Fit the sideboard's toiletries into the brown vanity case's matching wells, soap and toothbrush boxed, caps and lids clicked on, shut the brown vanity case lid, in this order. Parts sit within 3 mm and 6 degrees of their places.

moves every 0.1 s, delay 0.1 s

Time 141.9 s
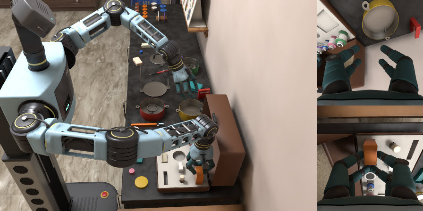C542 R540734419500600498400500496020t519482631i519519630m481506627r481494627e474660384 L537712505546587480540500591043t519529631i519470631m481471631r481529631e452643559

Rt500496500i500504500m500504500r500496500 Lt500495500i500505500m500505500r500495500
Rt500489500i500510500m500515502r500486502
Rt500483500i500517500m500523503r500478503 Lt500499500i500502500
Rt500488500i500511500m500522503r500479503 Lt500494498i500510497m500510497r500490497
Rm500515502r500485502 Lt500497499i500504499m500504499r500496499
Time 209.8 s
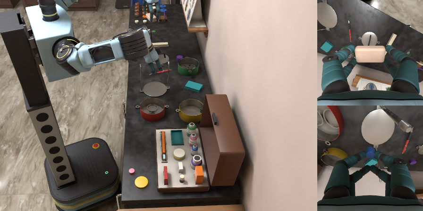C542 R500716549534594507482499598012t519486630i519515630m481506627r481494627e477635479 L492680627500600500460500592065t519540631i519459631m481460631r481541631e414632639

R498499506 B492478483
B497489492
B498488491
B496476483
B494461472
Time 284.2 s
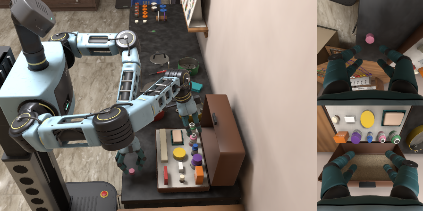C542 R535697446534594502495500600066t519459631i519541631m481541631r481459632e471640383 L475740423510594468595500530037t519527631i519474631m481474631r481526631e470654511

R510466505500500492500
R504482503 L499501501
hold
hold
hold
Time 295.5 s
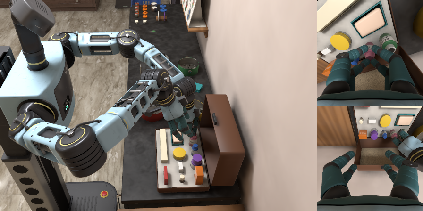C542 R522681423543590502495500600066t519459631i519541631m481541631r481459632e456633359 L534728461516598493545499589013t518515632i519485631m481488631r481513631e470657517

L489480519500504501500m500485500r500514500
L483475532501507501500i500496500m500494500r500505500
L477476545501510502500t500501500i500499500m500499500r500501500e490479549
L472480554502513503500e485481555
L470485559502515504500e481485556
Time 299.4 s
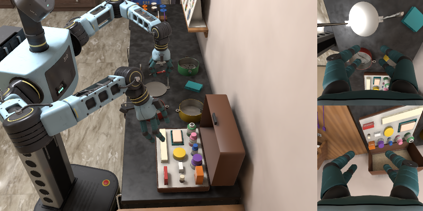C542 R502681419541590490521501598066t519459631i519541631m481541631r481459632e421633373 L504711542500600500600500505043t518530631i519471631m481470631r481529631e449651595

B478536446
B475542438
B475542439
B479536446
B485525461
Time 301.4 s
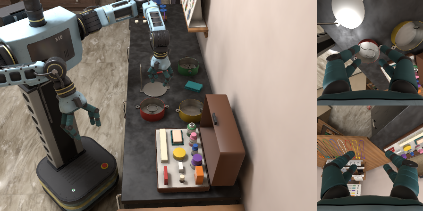C542 R439681421531591471567500574066t519459631i519541631m481541631r481459632e347633423 L503711527500600500589500455043t518530631i519471631m481470631r481529631e482651601

hold
hold
hold
hold
hold
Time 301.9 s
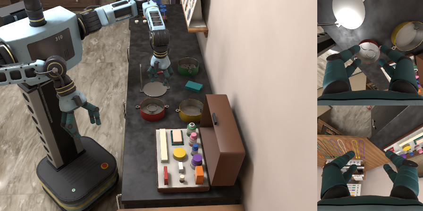C542 R439681422531590471567500574066t519459631i519541631m481541631r481459632e347633423 L503711528500600500589500455043t518530631i519471631m481470631r481529631e482651601

hold
L497496504t500509500i500490500m500491500r500510500
L497493509t500521500i500478500m500479500r500522500
L503486519t500526500i500473500m500474500r500527500
L514481528
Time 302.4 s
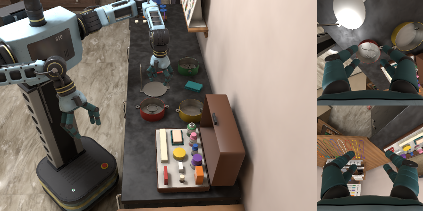C542 R439681422531590471567500574066t519459631i519541631m481541631r481459632e347633423 L503710529500600500589500455061t518539632i519462631m481462631r481538632e481652602

L528479535r500511499
L540480538
L548483538
L552487537
L554493537
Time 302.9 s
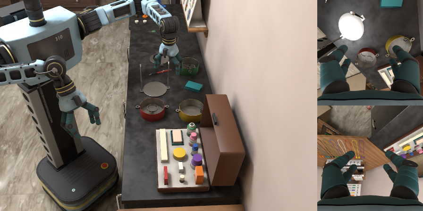C542 R439681422531590471567500574066t519459631i519541631m481541631r481459632e347633423 L515703542500600499589500455099t518558631i519443631m481443631r481557631e478654609

L554500536
L553509535
L551519533e508495485
L545531528
L537541523
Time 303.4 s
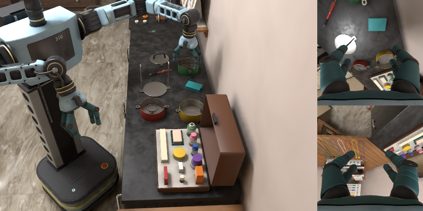C542 R439681422531590471567500574066t519459631i519541631m481541631r481459632e347633423 L538704557499600499589501455099t518558631i519442631m481443631r481558631e479654607

L526548516
L516551510
L508547505
L502542503
L500537501
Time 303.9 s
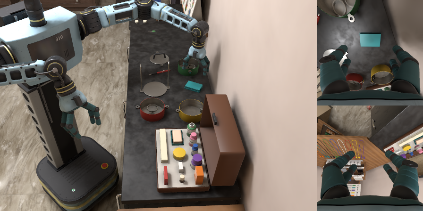C542 R439681422531590471567500574066t519459631i519541631m481541631r481459632e347633423 L549723564499600500589501455099t518558631i519442631m481443631r481558631e483656601

L499534500
L499532500
L499529500
L498522499
L498514500
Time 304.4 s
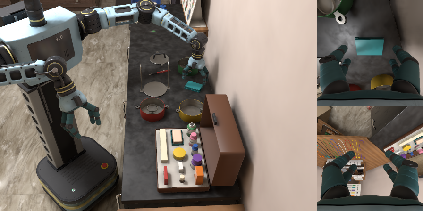C542 R439681422531590471567500574066t519459631i519541631m481541631r481459632e347633423 L549738565500600500589500455099t518558631i519442631m481443631r481558631e484660598

L498506500
hold
hold
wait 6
L498502499
L498507500
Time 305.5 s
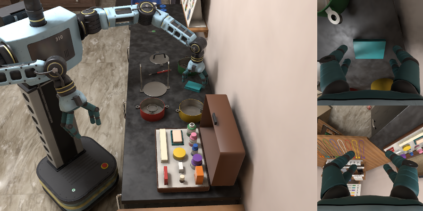C542 R439681422531590471567500574066t519459631i519541631m481541631r481459632e347633423 L549742565500600500589500455099t518558631i519442631m481443631r481558631e484661597

L497513500500499501500
L497516500
L498514500
L499509500
L499504500
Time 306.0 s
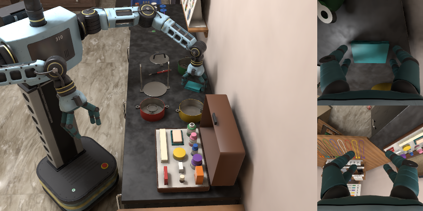C542 R439681422531590471567500574066t519459631i519541631m481541631r481459632e347633423 L549748564499600500590501456099t518558631i519442631m481443631r481558631e485663595

L498501500
hold
hold
hold
Lt500495500i500506500m500506500r500494500
Lt500489500i500512500m500512500r500488500
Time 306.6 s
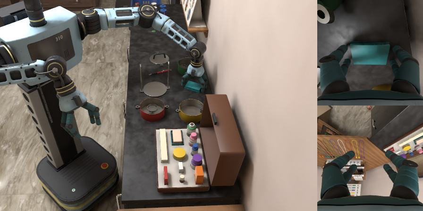C542 R439681422531590471567500574066t519459631i519541631m481541631r481459632e347633423 L549749564499600500590501456099t518557631i519442631m481443631r481557631e485664595

Lt500489500i500512500r500488500
Lt500499500i500501500m500501500r500498500
Lt500497500i500506500m500507500r500493500
Lt500492501i500514501m500514501r500486501
Lt500489500i500519500m500519500r500481500
L498498500i500517500
L498493499
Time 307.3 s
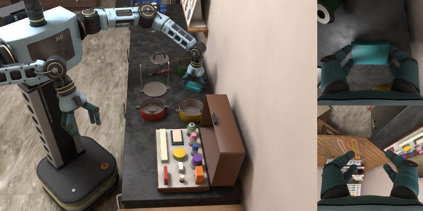C542 R439681422531590471567500574066t519459631i519541631m481541631r481459632e347633423 L549749564499600500590501456078t518547632i519453631m481453631r481547631e485664595

L495487496500499499500
L489477486500495499500
L481470476500491500500
L473469463500486500500e498486504
L468471456500482500500e500487500
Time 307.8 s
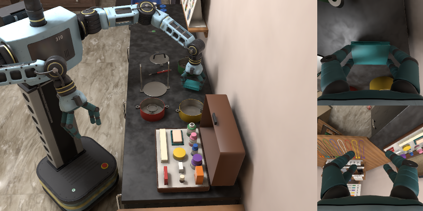C542 R439681422531590471567500574066t519459631i519541631m481541631r481459632e347633423 L545742559500600500592500461078t518547631i519453631m481453631r481547631e484661598

L466476452500479500500e502487494
L465479452500477501500
L467482454500476501500
L468484457499476501500
L469486459499476500500
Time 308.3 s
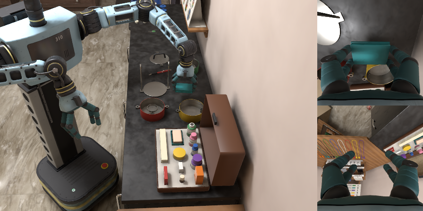C542 R439681422531590471567500574066t519459631i519541631m481541631r481459632e347633423 L532732539500600500600500492078t518547631i519453631m481453631r481547631e484656597

L470487460499476500500
L471487460500476501500
L472488461500476501500
L472488461500476501500
L471489461499476500500
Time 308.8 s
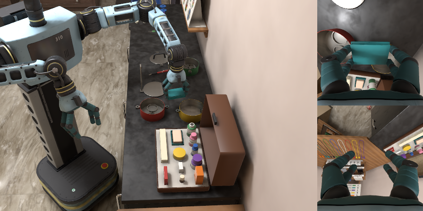C542 R439681422531590471567500574066t519459631i519541631m481541631r481459632e347633423 L520727522500600500596500528078t518547631i519453631m481453631r481547631e486653590

L471489461499476500500e503488473
L470488460500476500500e503490468
L470488458500476500500e502490465
L468488456500476500500e500490463
L466488453499476500500
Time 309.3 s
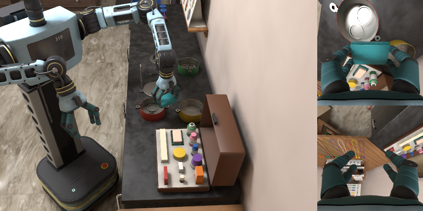C542 R439681422531590471567500574066t519459631i519541631m481541631r481459632e347633423 L508722505500600500580499559078t518547631i519453631m481453631r481547631e488649578

L464487451499477500500
L464487450499479500500
L465488452499482500500
L472491462500487500500
L480493474499492501500
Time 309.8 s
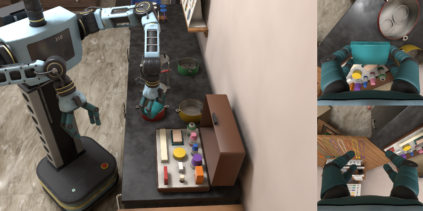C542 R439681422531590471567500574066t519459631i519541631m481541631r481459632e347633423 L494718484501600500558499581078t518547631i519453631m481453631r481547631e486645560

L489496487
hold
hold
L499499501500500500500
hold
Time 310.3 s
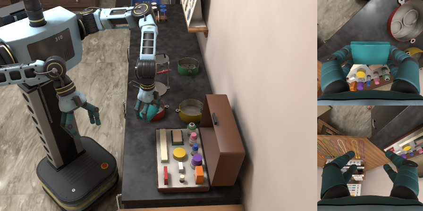C542 R439681422531590471567500574066t519459631i519541631m481541631r481459632e347633423 L490716479500600500554500584078t518547631i519453631m481453631r481547631e484645554

hold
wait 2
L500500502
hold
hold
L500500501
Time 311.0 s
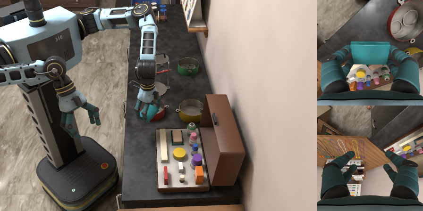C542 R439681422531590471567500574066t519459631i519541631m481541631r481459632e347633423 L490716479500600500554500584078t518547631i519453631m481453631r481547631e484645554

hold
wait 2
B503497504
B512489514
B524479529
B535470541
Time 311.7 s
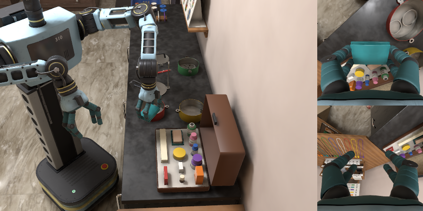C542 R442680421532590471565501576066t519459631i519541631m481541631r481459632e349633420 L492716479500600500552500585078t518547631i519453631m481453631r481547631e484645553

B541465548
B541465548
B535469542
B525478530
B513489516
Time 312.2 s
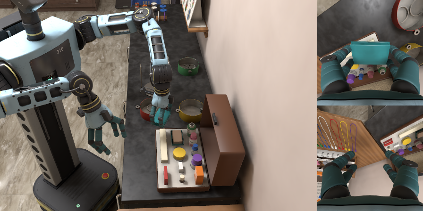C542 R465682406536591478553500585066t519459631i519541631m481541631r481459632e372633394 L505717472500600501538499593078t518547631i519453631m481453631r481547631e485645546

B507492510
B511484518
B521471533
B530462544
B534457548
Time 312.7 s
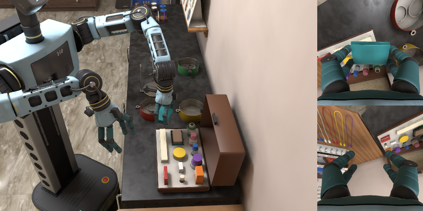C542 R474680406538590480546501589066t519459631i519541631m481541631r481459632e382633383 L508716474500600499530501595078t518547631i519453631m481453631r481547631e484645544

B533458547
B527465540
B517477527
B508489513
B505490511
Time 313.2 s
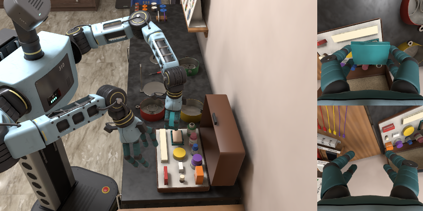C542 R491681396540591486533500594066t519459631i519541631m481541631r481459632e405633362 L516717468500600500517500599078t518547631i519453631m481453631r481547631e481645536

B510479521
B517464536
B523454546
B524451549
B523454546
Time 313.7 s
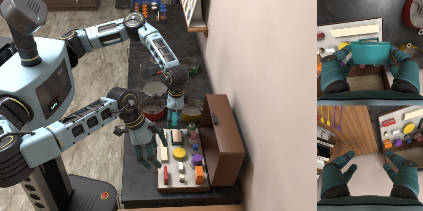C542 R501681392541590490523500597066t519459631i519541631m481541631r481459632e417633350 L518717467500600500506500600078t518547631i519453631m481453631r481547631e478645530

B518464536
B510479522
hold
hold
hold
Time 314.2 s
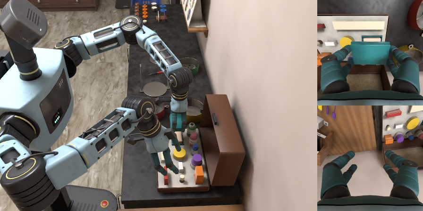C542 R510681389542590494514500599066t519459631i519541631m481541631r481459632e434633338 L521717466500600500497500600078t518547631i519453631m481453631r481547631e473645525

hold
hold
hold
hold
hold
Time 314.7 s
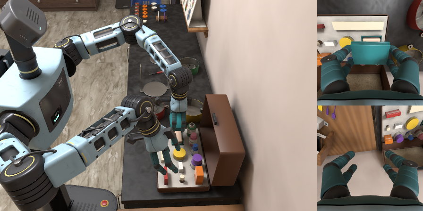C542 R510681389542591494514500599066t519459631i519541631m481541631r481459632e433633339 L521717466500600500497500600078t518547631i519453631m481453631r481547631e473645524

hold
hold
hold
L500506500
L500513501
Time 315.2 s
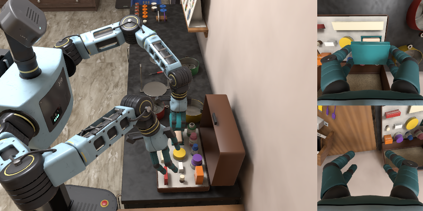C542 R510681390542590494514500599066t519459631i519541631m481541631r481459632e433633339 L520717466500600500497500600078t518547631i519453631m481453631r481547631e473645524

L500527502
L501538503500499500500
L502544503
L502543503
L501532502
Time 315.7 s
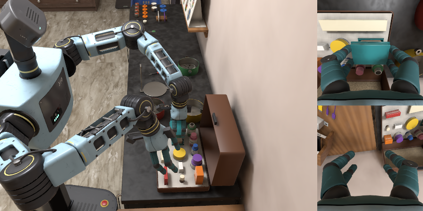C542 R510681390542590494514500599066t519459631i519541631m481541631r481459632e433633339 L521730467499600500497500600078t518547631i519453631m481453631r481547631e475650523

L500520501
hold
L499503500
hold
hold
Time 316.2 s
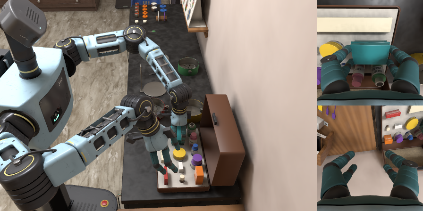C542 R510681390542590494514500599066t519459631i519541631m481541631r481459632e433633339 L522737467500600500497500600078t518547631i519453631m481453631r481547631e476655522

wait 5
L499500501500499500500t500482499i500528497m500529497r500470497
L499502501t500471497i500544491m500545491r500455491
L499504501t500470496i500546489m500547489r500453489
L499505501i500547489
L499505501
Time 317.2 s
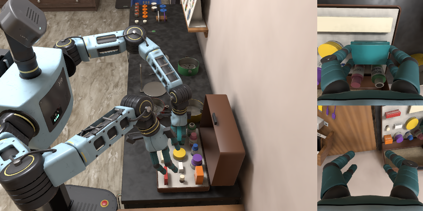C542 R510681390542590494514500599066t519459631i519541631m481541631r481459632e433633339 L522738467500600500496500600076t518546631i519453631m481453631r481546631e476655522

L498505500
L498506500
L499507500
L499509500
L499513501
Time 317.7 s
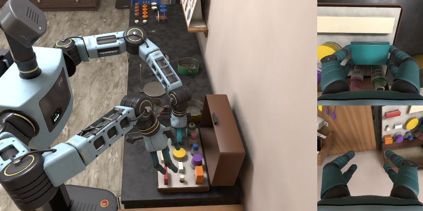C542 R510681390542590494514500599066t519459631i519541631m481541631r481459632e433633339 L522740467500600500496500600076t518546631i519453631m481454631r481546631e476656521

L499515501
L498516501
L499516501
hold
L499512501t500471497i500545490m500545490r500455490
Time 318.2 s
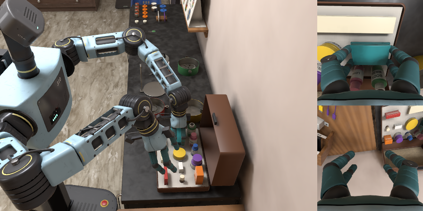C542 R509681390542590494514500599066t519459631i519541631m481541631r481459632e433633339 L522741467501600500496501600076t518546631i519454631m481454631r481546631e476657521

L498508501t500472497i500544491m500544490
L499505501
L498502501i500543491m500543491r500456491
L498502501
L498502501
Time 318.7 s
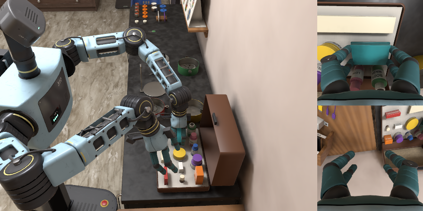C542 R510681390542590494514500599066t519459631i519541631m481541631r481459632e433633339 L522741467500600500496500600076t518546631i519454631m481454631r481547631e476657521

hold
hold
R503499506500500499500 L498500501t500486500i500522499m500523499r500477499
R508498514500499498500 L498499501t500501500i500501500m500501500r500501500
R518497528499498497500 Lt500502500i500498500m500498500r500502500
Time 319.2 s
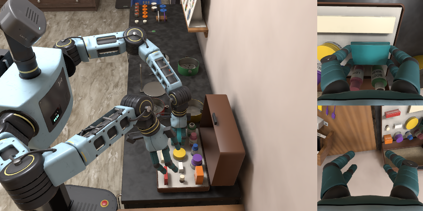C542 R511681390543590494514500599066t519459631i519541631m481541631r481459632e433633339 L522740467500600500496500600077t518547631i519453631m481454631r481547631e476657522

R526496539499497495500 L499499501t500504500i500496500m500496500r500504500
R532495549499496492500 Lt500508500i500492500m500492500r500508500
R535496553500495490500e529495542 Lt500508500i500492500m500492500r500508500
R536496555500494488500 Lt500504500i500495500m500495500r500504500
R536498555500494487500 L498498500
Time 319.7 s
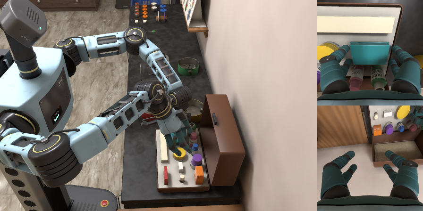C542 R523679408550586495509501600066t519459631i519541631m481541631r481459632e444631351 L522740467500600500496500600095t518556631i519445631m481445631r481556631e476656522

R536499555500494487500 L498494500
R536501555500494487500 L498487502500501500500
R536504554500494488500 L498475511500504500500
R535508553500494489500e518515551 L496465522500507500500
R530514547500495490500 L494461537500512500500
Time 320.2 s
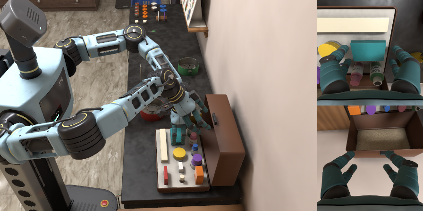C542 R539680431564577499501500600066t519459631i519541631m481541631r481459632e454633371 L522735469500600500498500600095t518556631i519444631m481444631r481556631e475654523

R524519538501496492500 L492463549500517500500
R515518524 L490468558500520500500
R508515512 L490472562500521500500e471492546
R503508504500499498500 L490476562500520500500e469493542
R500504500 L490480559501517500500e470498537
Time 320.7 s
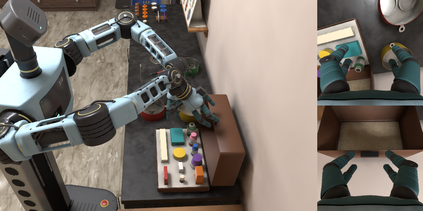C542 R548687445570572502497500600066t519459631i519541631m481541631r481459632e458640386 L519721491501600499523501597095t518556631i519444631m481444631r481556631e466648541

L491486547501513501500e476500527
L494491533501508501500e484502517
L496495518
hold
hold
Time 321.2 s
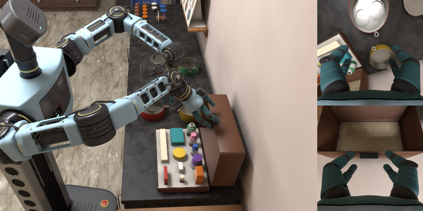C542 R548687445571571502496500600066t519459631i519541631m481541631r481459632e458641386 L516716507500600499538501593095t518556631i519444631m481444631r481556631e456648553

hold
hold
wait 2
L499500498
R498499498
hold
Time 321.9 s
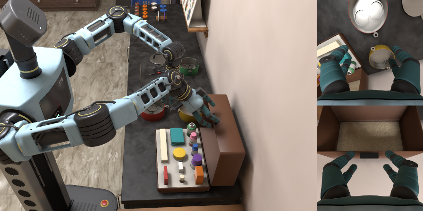C542 R548687445571571502496500600066t519459631i519541631m481541631r481459632e458641386 L516716507500600499538500593095t518556631i519444631m481444631r481556631e455648553

hold
hold
R499503498
R499508498
R499514497
R499518497
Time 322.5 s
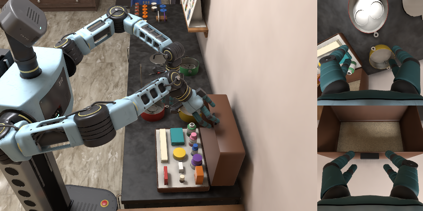C542 R548688444571571502496500600066t519459631i519541631m481541631r481459632e458641386 L516716507500600499537500593095t518556631i519444631m481444631r481556631e456648553

R499516497
R499512498501501500500
hold
hold
R498500499
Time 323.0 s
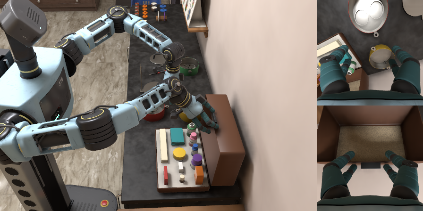C542 R549694444570571502497500600066t519459631i519541631m481541631r481459632e459644385 L516716507500600499537500593095t518556631i519444631m481444631r481556631e456648553

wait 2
Rt500506500i500495500m500494500r500505500
Rt500512500i500489500m500488500r500511500
Rt500512500i500489500m500488500r500511500
Rt500507500i500489500m500490500r500511500
Rt500506499i500489498m500489498r500511498
